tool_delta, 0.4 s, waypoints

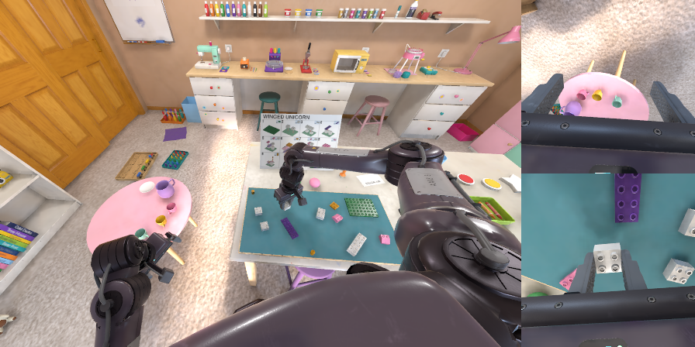R 113 668 412, 0 100 0, -87 0 -49, 30. L -301 574 166, -7 96 26, -54 18 -82, 110. Base. Head -22 48. Camera 731, 0 75 67, 100 0 0

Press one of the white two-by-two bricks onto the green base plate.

R565373481500500452470 L501499500500500500500 B500500500 E500500
